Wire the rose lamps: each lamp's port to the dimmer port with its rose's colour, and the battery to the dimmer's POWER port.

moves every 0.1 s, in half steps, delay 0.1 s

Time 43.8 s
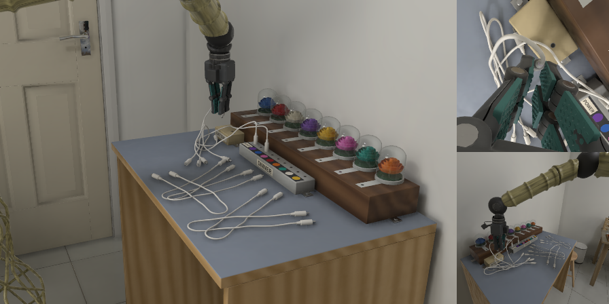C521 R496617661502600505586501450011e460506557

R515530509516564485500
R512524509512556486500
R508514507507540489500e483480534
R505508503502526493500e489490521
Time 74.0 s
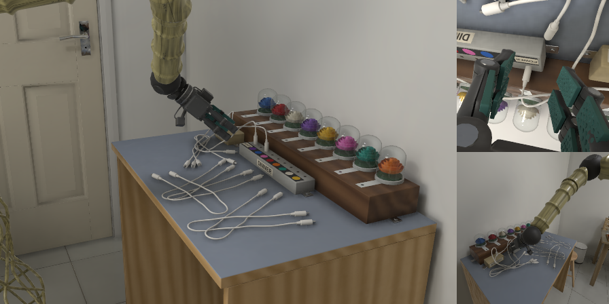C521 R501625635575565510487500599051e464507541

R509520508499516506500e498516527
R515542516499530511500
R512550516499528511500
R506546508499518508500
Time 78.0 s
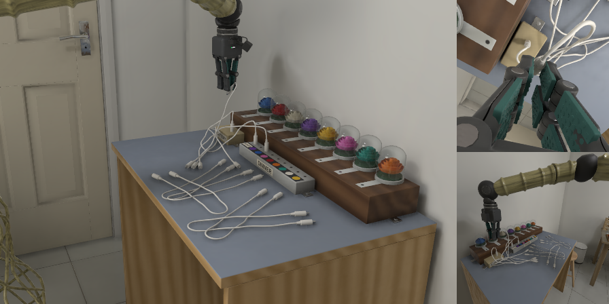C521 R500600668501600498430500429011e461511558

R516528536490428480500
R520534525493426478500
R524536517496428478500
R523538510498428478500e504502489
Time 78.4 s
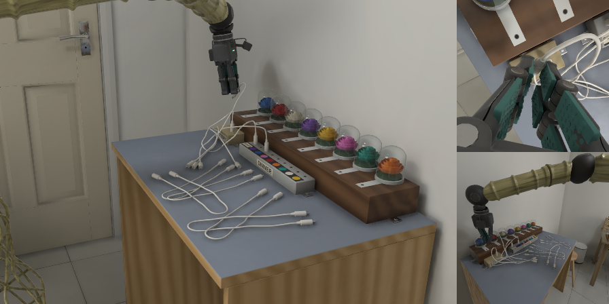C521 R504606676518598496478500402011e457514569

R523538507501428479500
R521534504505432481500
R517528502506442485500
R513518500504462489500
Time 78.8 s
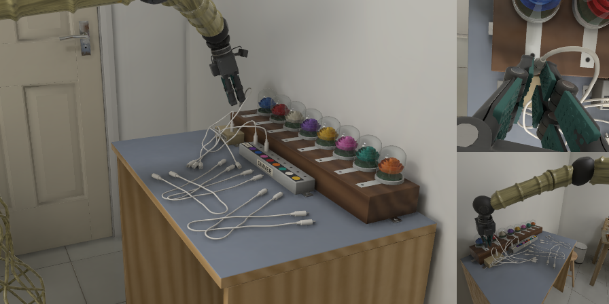C521 R509614677531594509529500404011e459516565

R506512501503478495500
R503504500503490498500
R502500499
R500498500500500500500
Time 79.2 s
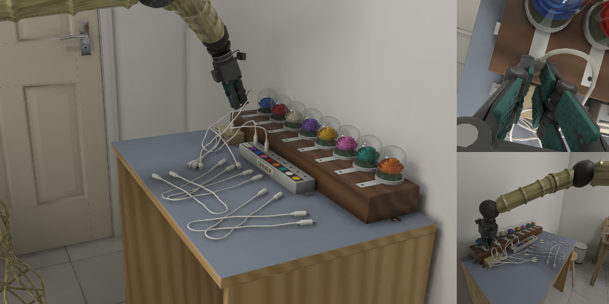C521 R510616677533593516543501410011e461517561

hold
R498500501
R500504500
R507518502
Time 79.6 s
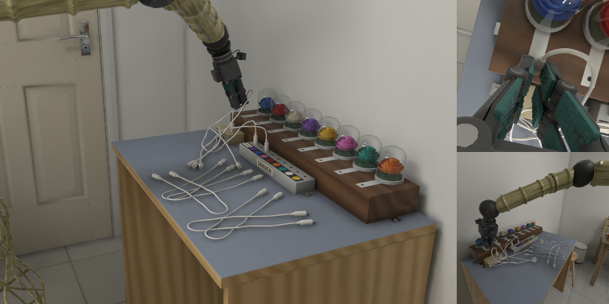C521 R510616677533593516543500410011e461517561

R512528506
R517524509
R516516508
R508514504
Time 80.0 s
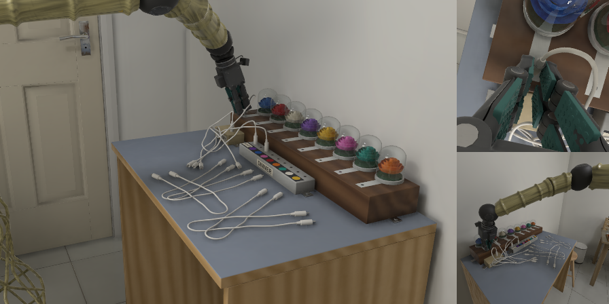C521 R513621679533593516543500410011e461522563

R501514502
R500514500
R500514500497500502500
R493510498494500512500
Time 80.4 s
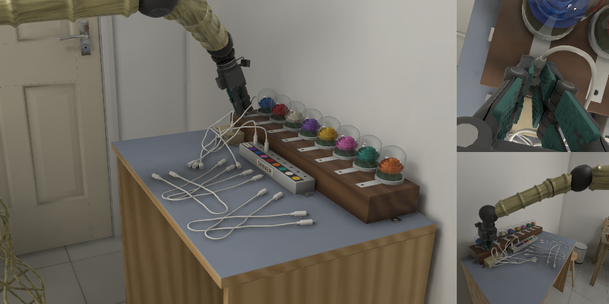C521 R514622679534593517543501410011e460523564

R489508496489500521500
R488500494488500524500
R485500494487500525500
R485502494489500521500
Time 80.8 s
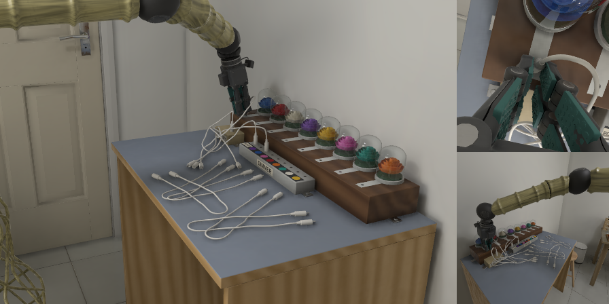C521 R513622679523597511543501410011e460526566

R489504496491500517500
hold
R494506499
R494506499498500504500
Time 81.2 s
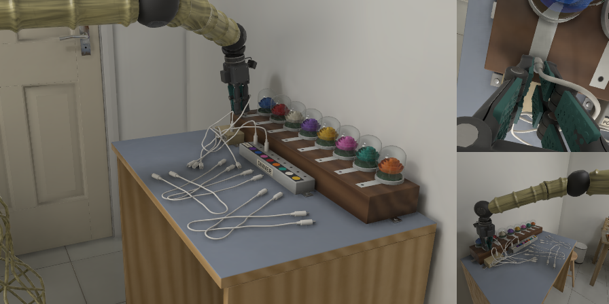C521 R512621678512599506543500410011e459529569

hold
hold
R496512498502500496500
R493518498506498488500
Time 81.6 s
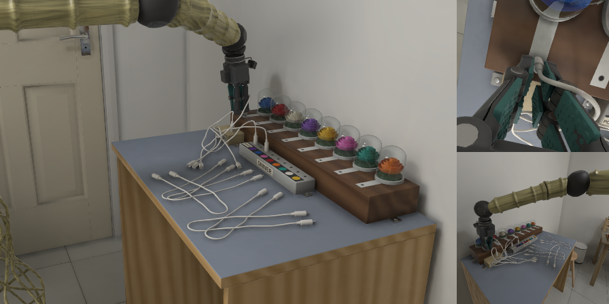C521 R511621678512599506543500410011e459530569

R493520498505498491500
R496522498502500499500
R501522502497500505500
R505524503495500509500
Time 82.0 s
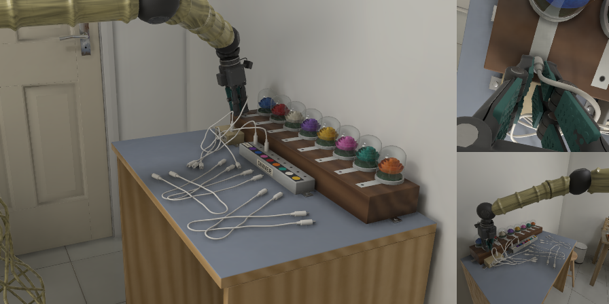C521 R511622677519598510543501410011e460527566

R504528502
R500532500500500503500
R496528498
hold
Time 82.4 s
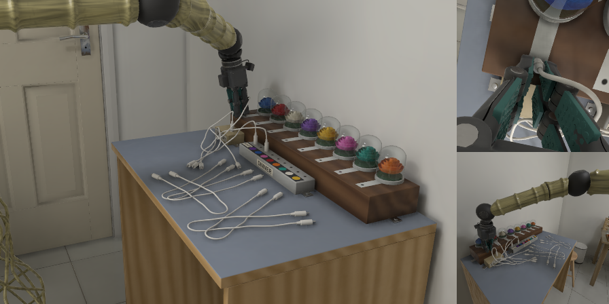C521 R511624678518598509543501410011e459529567

hold
R493516498498500501500
R489510496499500498500
R489512496500500500500
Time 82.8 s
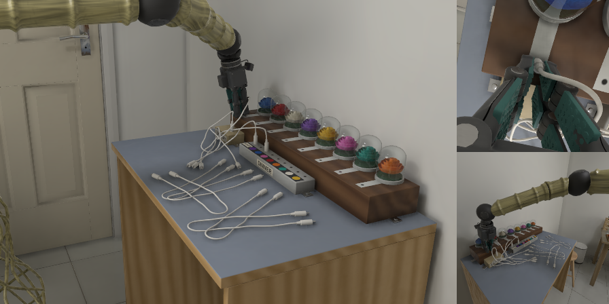C521 R511624678520598510543500410011e460528567

R492514496
R497514500496498508500
R502516503493498511500
R501522502
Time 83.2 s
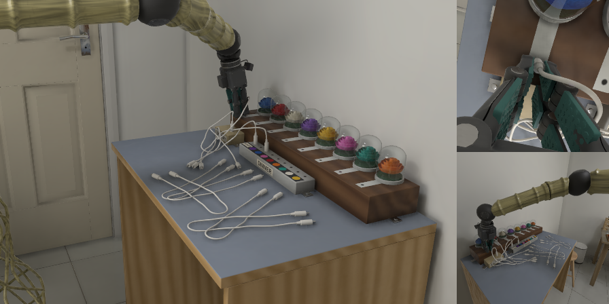C521 R511624678518598509543501410011e460528566

R496530498498500501500
R493530498
R493528498498500504500
hold
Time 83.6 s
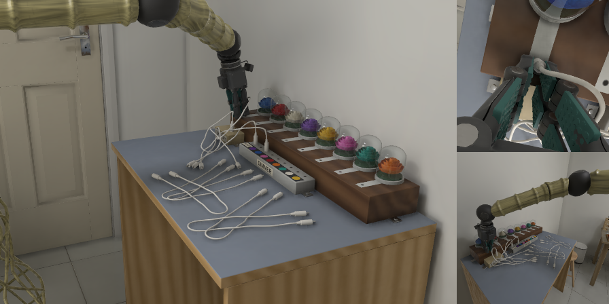C521 R511625678519598509543500410011e459529567

hold
R497508500496500508500
R497498500
R497496500
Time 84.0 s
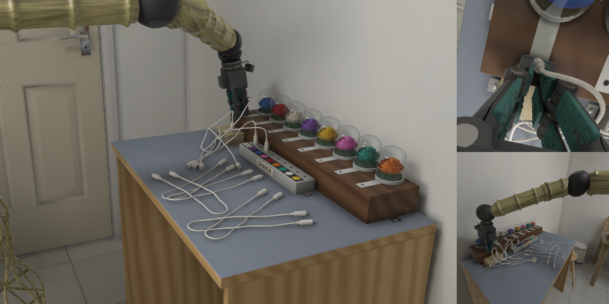C521 R511625678517598509543500410011e459529567

hold
hold
R497496500498500501511
hold
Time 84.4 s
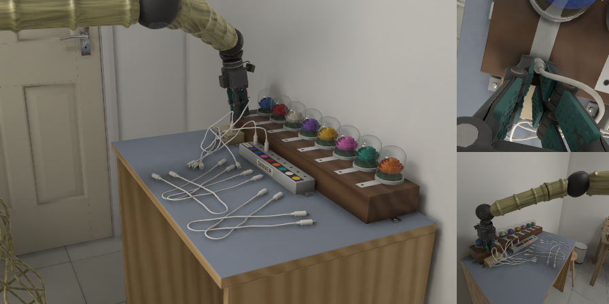C521 R511625678516598508543500410011e459530568

hold
hold
R497496500
R493484498
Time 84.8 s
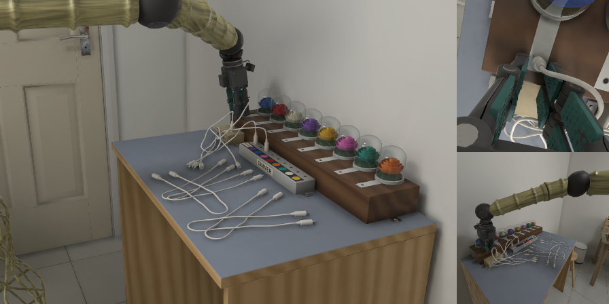C521 R511624678515599507543500410022e459530568

R487468493
R479456489
R462448477500498500500
R442438462501496502500
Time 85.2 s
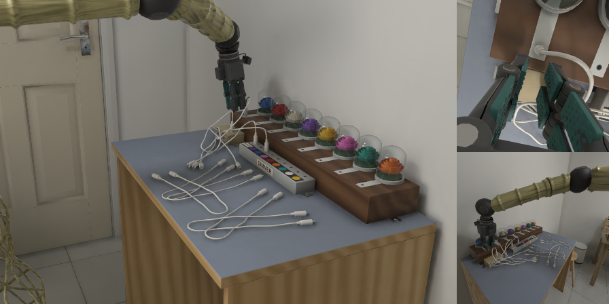C521 R507617676516598508543500410022e460524565

R434448438501492502529e516428424
R436470418498488501500e515440412
R444498406498486501500
R454520399498484504500
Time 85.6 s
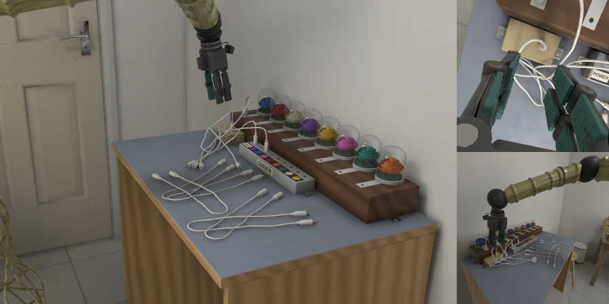C521 R493607662516598509549500413050e463510548

R460526397494484512500
R463526397484484525500
R464524399473482537500
R466522402462482545500
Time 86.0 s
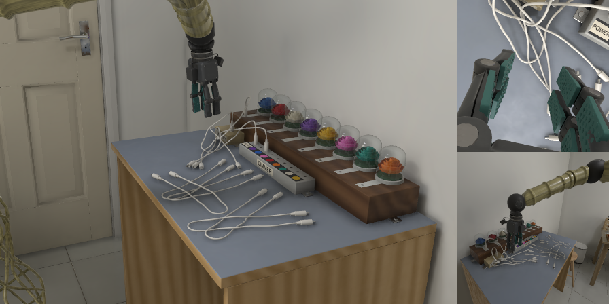C521 R484612639503600503560501420051e466508529

R469522405457482549500
R470526409457484549500
R474534421456484547500
R482542441455486546500
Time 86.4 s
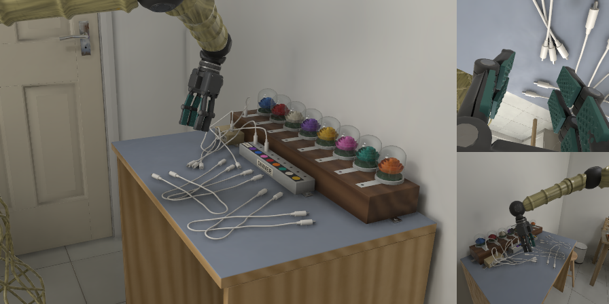C521 R478617619471592473569501428051e467516527

R490542467460488536500
R497534490470492526500
R499520498481496515500
R500510500492498506500
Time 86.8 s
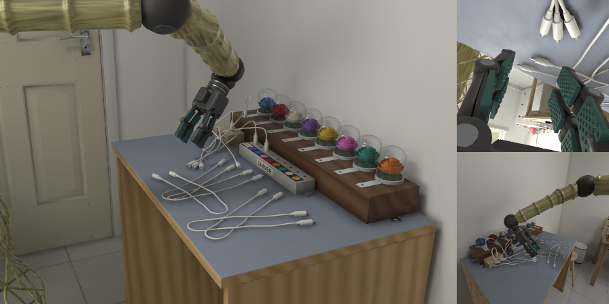C521 R476625613454574450574501433051e467528540

hold
hold
hold
R496504495508498491464
R493510491519496482500
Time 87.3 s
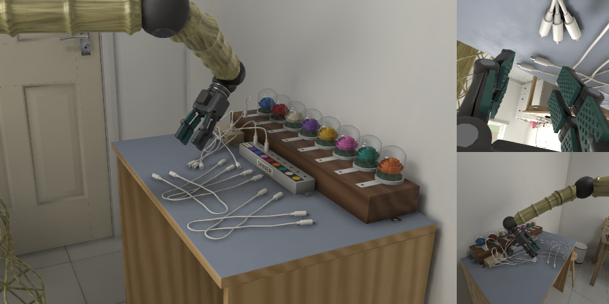C521 R476626613453571448575501434051e467531543

R489516483535496470500
R483524478546494461500
R483526478550494461500
R482526481548494465500
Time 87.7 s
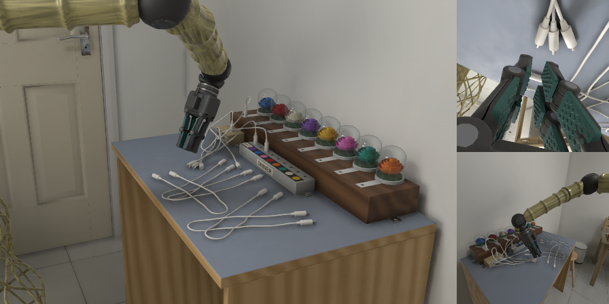C521 R474629610468586461577500436015e468523526

R486522485537494473500
R487518490525496483500
R492512493
R496510498503500498500
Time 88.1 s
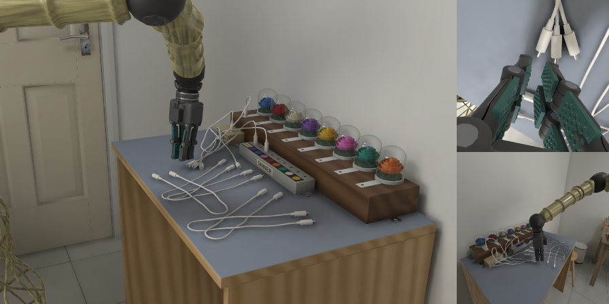C521 R470635606493599490580500440015e468520507

R500520500
R500530500
R500530500
R500522500500500500485
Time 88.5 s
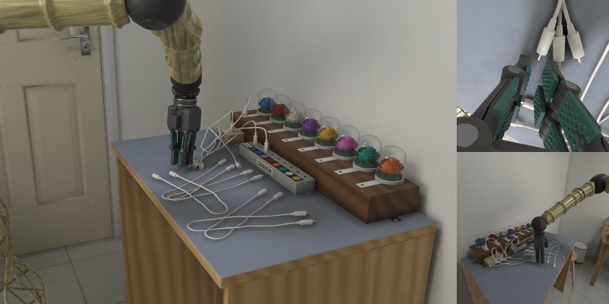C521 R470639606494599492580500440015e468522507

R500512500
hold
hold
R496502501
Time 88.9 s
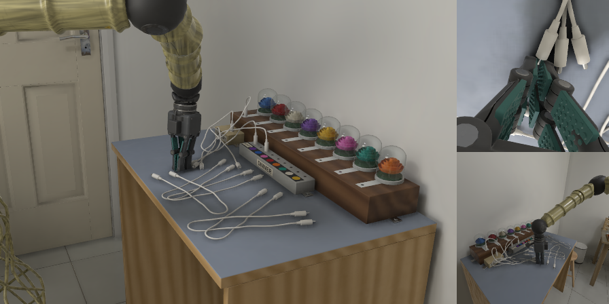C521 R470642606494599492580500440004e468524507

R482496506
R467492513
R465494517
R470502513500500500520
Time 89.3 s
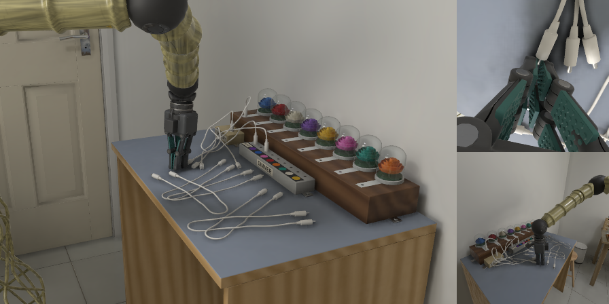C521 R466641607494599492580500440004e468523508

R483504508
R494502502
hold
R500498500
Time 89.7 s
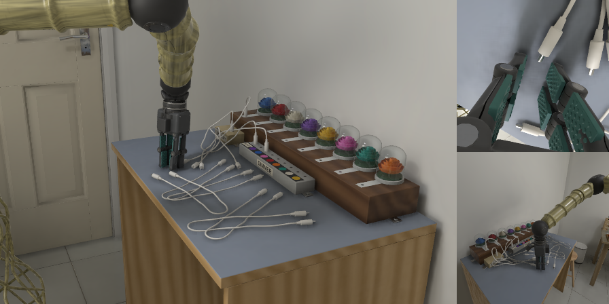C521 R462642609494599492580500440026e468523510

R500488500
R500476500
R500468500
R501464502498500501500
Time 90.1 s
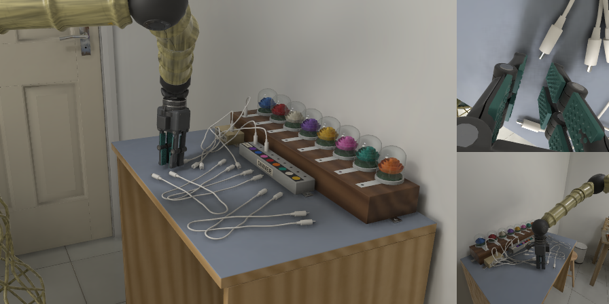C521 R462639609494599492580500440026e468522510

R505464506495500504500
R509466511491500507524
R515468519472500519500
R520468525455500533500
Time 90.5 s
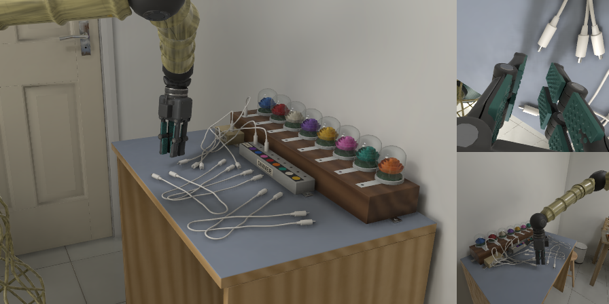C521 R463632610492599490580500440026e468518511

R523474533444500542500
R520480532444500542500
R514486525455500533500
R510492515469500522500
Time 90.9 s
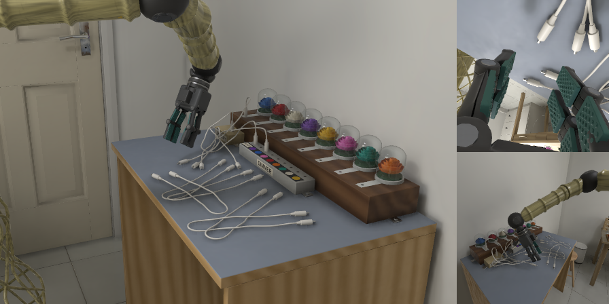C521 R468626616465582455580501440050e467523537

R502498506485500510500
R500500503
R500500500
hold
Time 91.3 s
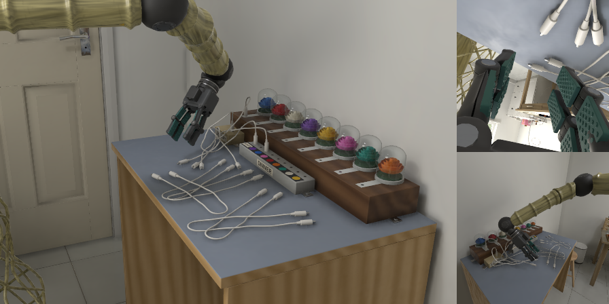C521 R469625618457571444579501439050e465528548

R500504500500502500472
R502524499500514500500
R503546498500526500500
R503554498500524500500
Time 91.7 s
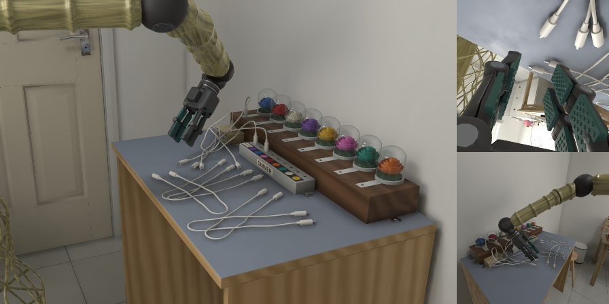C521 R470627618455571446577500436027e466530547

R503546498500516500500
R500534500
R498528501500502500500
R498520501
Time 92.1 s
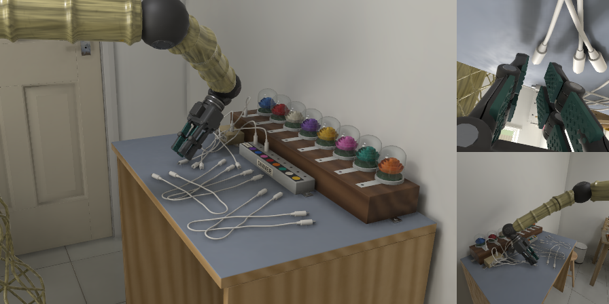C521 R470637617448570452568500427022e466538546

R500514500
hold
R499506498500500500490
R499506498500500500478
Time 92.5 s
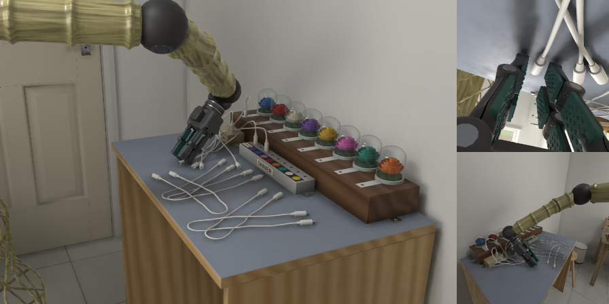C521 R470639618448570452568501427022e465540547

hold
hold
hold
hold
R500484497505500493500
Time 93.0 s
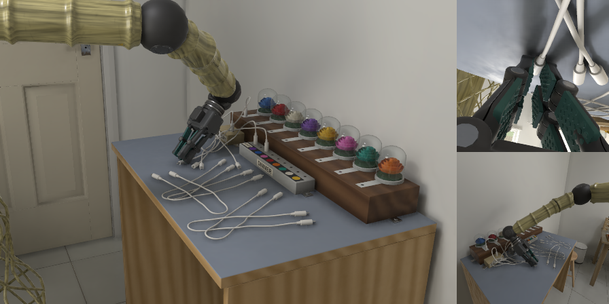C521 R470640618447570452568501427011e466540547

R506460498512502486500
R528430501523506474500
R556418504533510464500
R583432509538514458500e506414419
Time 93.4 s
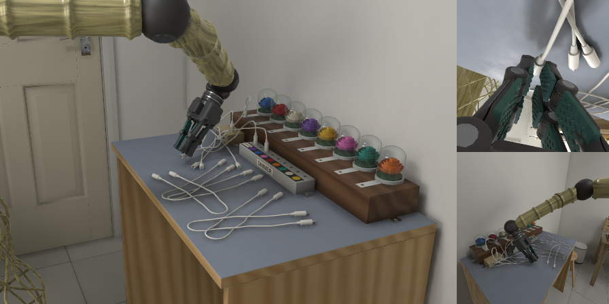C521 R473632617455580460567500425011e467531539

R597454510537516456500
R604468513535516454500
R604476515536516452500
R603490521533516449500
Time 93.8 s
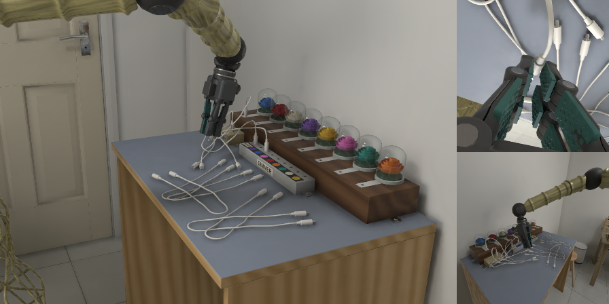C521 R493620619482597487558500418011e468516523

R598506525532516450500
R582522527527514453500
R565530525524512459500
R542526518517510469500
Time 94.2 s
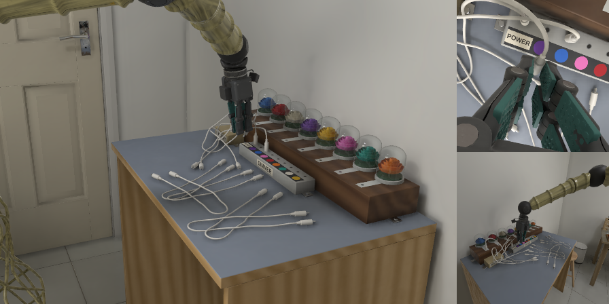C521 R514621624517598510548500412011e467512517

R524518512510506480500
hold
R501504502
hold
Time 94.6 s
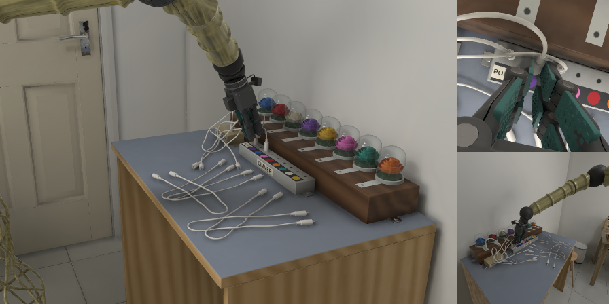C521 R520624627533593516544500410011e467513518

hold
R505516503
R512530506500502500500
R517528509
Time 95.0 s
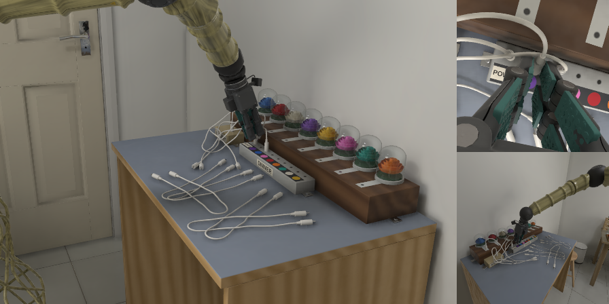C521 R520626627533593516544500410011e467513519

R520516510
R512514506
R503518500
R498516501
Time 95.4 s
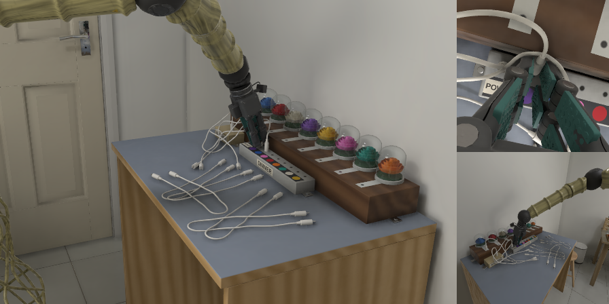C521 R524630629533593516543500410011e468518522

R497516500
R494514499494500512500
R489510496490500520500
R489502496488500524500
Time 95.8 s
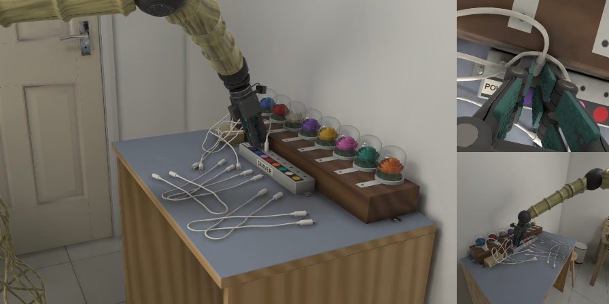C521 R524631629532593515543500410011e468518523

R485502494487500525500
R485504494488500524500
R489506496490498520500
R492506496
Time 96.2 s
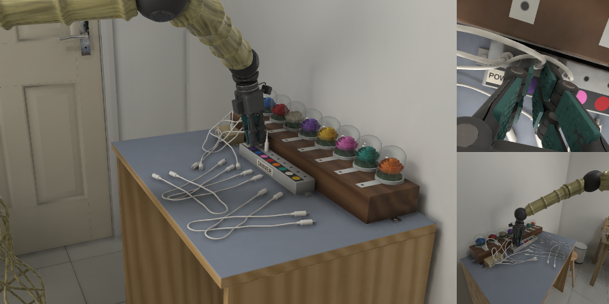C521 R522630628516598508543500410011e468521525

R493506498
R493506498498500504500
R496506498
hold
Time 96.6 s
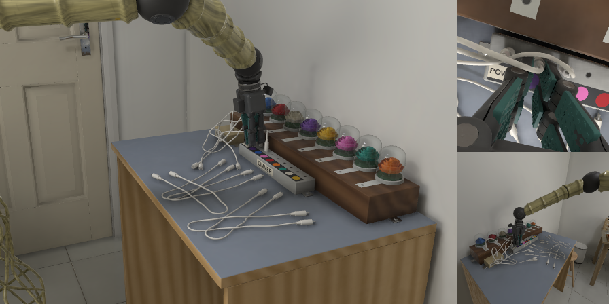C521 R521630628512599506543500410011e468522526

R497508500500500500500
R496512498503500495500
R496518498505500491500
R495520497504500492500
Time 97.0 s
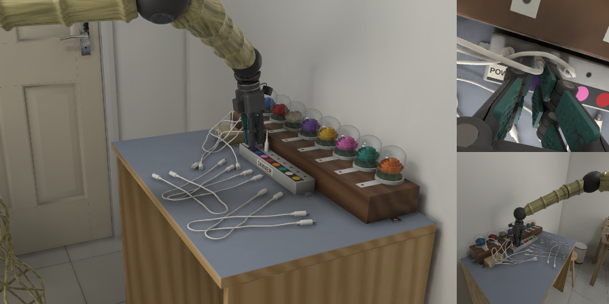C521 R521630627514599507543500410011e468521525

R496522498
R501520502498500504500
R505520503496500508500
R502524503
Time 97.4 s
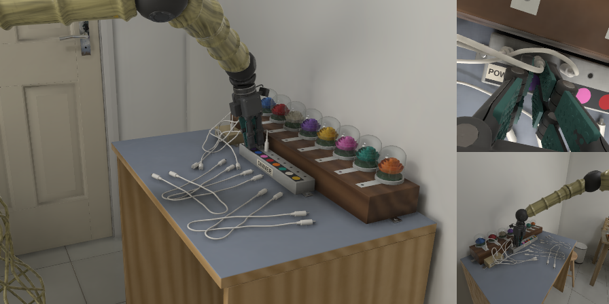C521 R521632627519598510543500410011e468521524

R498528501
hold
R499526498
R497524500498500504500
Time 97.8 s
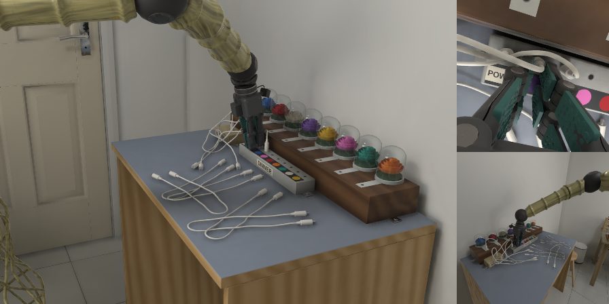C521 R521632628518598509543500410011e468521525

hold
hold
R494518499498498501500
R492512496500498500500
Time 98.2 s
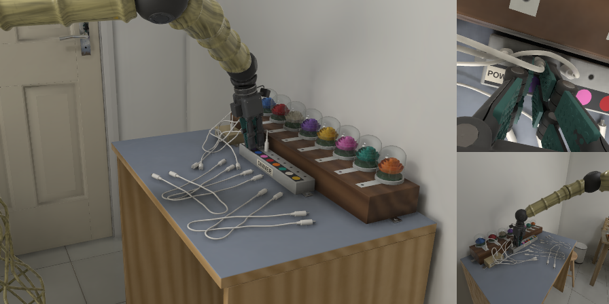C521 R521632628518598509543501410011e468521525

R492512496500500500500
R493516498
R500516503496500508500
R505518503494500512500
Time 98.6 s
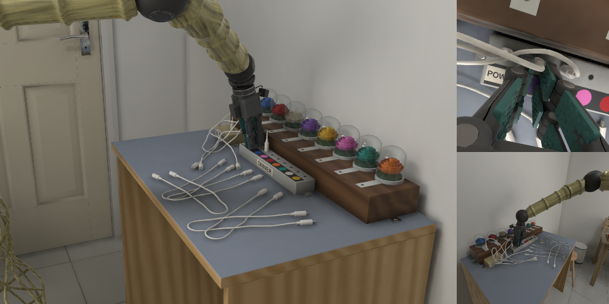C521 R521632627521597510543500410011e468520524

R502524503
R497532500500498500500
hold
R496528498498500504500
